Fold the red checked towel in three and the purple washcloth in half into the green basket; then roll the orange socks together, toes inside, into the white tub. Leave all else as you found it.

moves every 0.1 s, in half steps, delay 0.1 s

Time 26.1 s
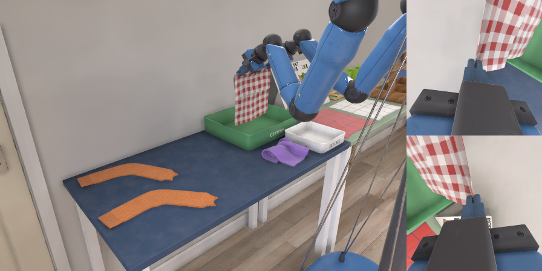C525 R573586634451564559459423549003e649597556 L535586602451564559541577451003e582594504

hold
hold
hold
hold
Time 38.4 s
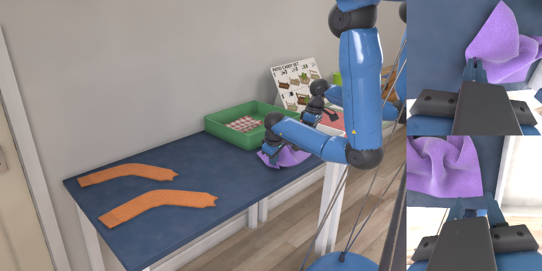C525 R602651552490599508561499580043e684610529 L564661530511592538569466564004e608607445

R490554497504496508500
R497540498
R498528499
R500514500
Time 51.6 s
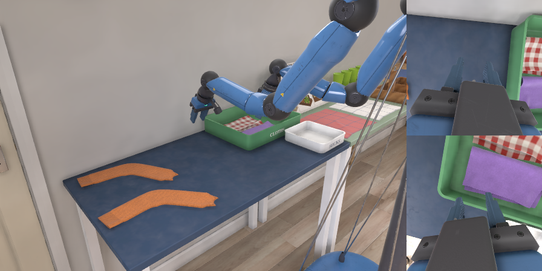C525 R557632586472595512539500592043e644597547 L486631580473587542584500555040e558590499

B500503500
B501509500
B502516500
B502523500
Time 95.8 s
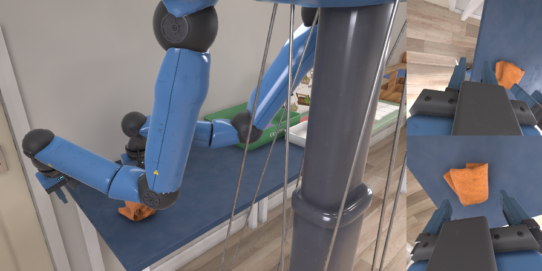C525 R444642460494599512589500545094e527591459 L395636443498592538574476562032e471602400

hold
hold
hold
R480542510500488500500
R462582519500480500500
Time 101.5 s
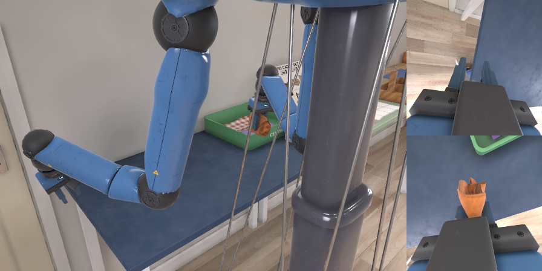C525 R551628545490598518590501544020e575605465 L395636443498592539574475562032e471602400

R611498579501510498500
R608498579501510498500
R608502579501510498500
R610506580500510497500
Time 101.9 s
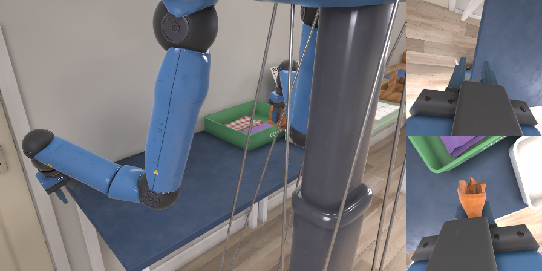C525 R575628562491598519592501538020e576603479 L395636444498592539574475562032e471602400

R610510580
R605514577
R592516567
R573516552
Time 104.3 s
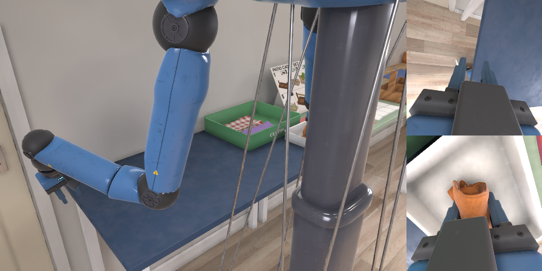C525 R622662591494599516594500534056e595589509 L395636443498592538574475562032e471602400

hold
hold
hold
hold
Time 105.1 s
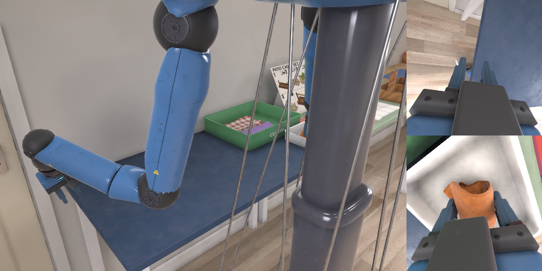C525 R622658591494599516594500534070e595590509 L395636444498592538574476562032e471602400

R485412486502500501500
R471410475504500501500
R452426458509500505500
R435444444512500507500
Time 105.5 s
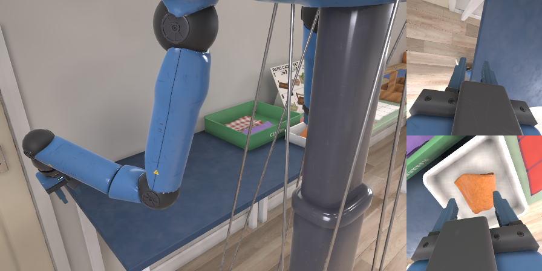C525 R619640588494598518594500534070e593593505 L395636444498592538574476562032e471602400

R426458435514500505500
R430466438514500505500
R455480460
hold
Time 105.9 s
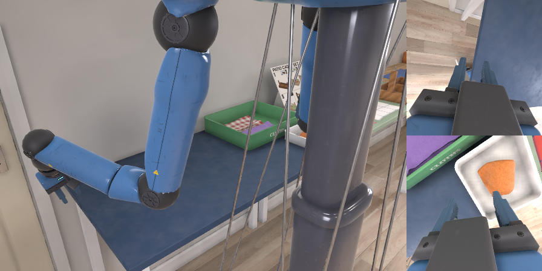C525 R605629575490595528594499534070e585601488 L395636443498592538574476562032e471602400

hold
R502504501
hold
hold
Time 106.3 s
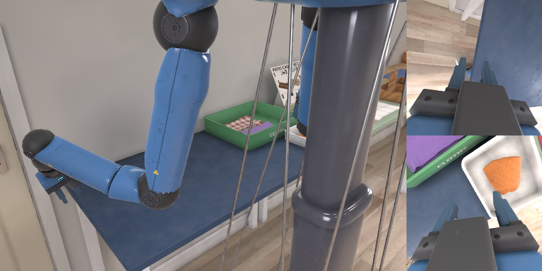C525 R603629574490595529594500534070e584601487 L395636444498592538574476562032e471602400

R497498498
hold
hold
hold
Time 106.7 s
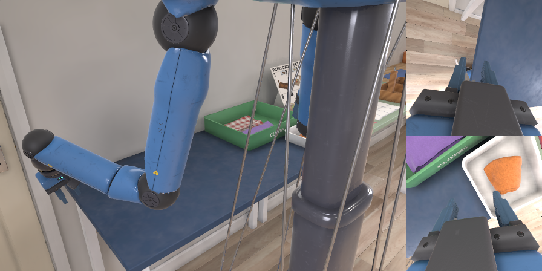C525 R602628574490595529594500534070e584601487 L395636443498592538574475562032e471602400

hold
hold
hold
hold
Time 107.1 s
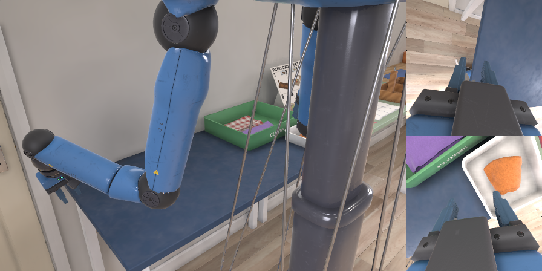C525 R602629574489595528594500534070e584601487 L395636444498592538574476562032e471602400

hold
hold
hold
hold
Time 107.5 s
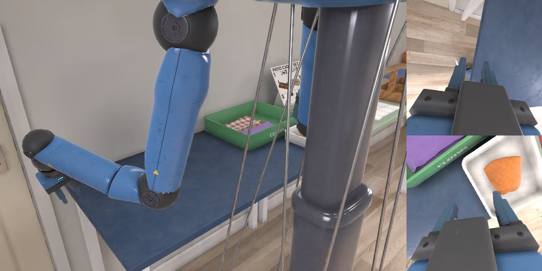C525 R602629574490595528594500534070e584601487 L395636444498592538574476562032e471602400

hold
hold
hold
hold
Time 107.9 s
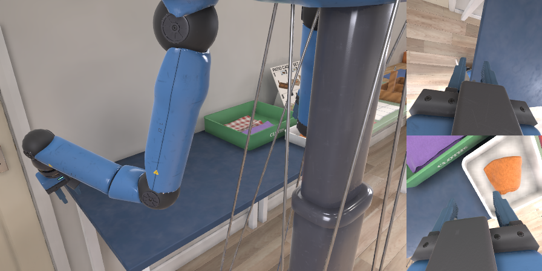C525 R602629574490595528594500534070e584601487 L395636444498592538574476562032e471602400

done
